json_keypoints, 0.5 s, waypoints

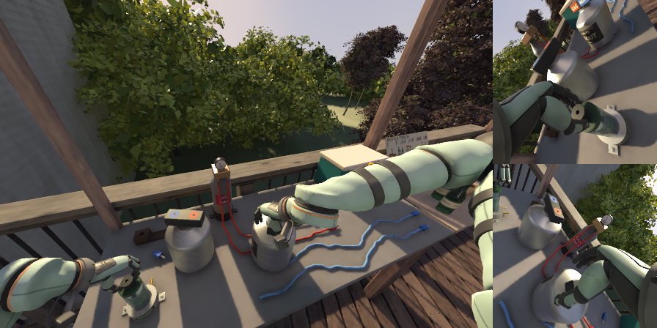R 379 -143 273, 0 0 -100, 93 36 0, 63, tips 12 1 104, 20 77 105, 5 77 106. L 385 247 153, 0 0 -100, -73 68 0, 25, tips 13 -20 104, 20 -58 106, 5 -57 105. Base. Camera 112 -20 666, 83 -19 -53, -21 -98 1
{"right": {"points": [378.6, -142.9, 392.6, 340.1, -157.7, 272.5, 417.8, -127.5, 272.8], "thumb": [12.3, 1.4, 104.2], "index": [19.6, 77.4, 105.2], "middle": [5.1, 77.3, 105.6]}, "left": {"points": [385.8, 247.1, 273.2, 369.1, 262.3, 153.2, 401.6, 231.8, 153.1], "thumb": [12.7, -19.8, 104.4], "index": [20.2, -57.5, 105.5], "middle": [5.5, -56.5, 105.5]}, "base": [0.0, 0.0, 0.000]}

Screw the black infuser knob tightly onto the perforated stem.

{"right": {"points": [378.8, -142.1, 392.5, 340.3, -157.0, 272.4, 417.9, -126.8, 272.6], "thumb": [12.3, 1.6, 104.2], "index": [19.6, 77.2, 105.3]}, "left": {"points": [386.9, 245.7, 272.9, 390.1, 259.2, 152.9, 383.4, 232.8, 152.9], "thumb": [13.7, -32.9, 101.4], "index": [18.9, -48.5, 103.2], "middle": [5.5, -50.0, 103.1]}}
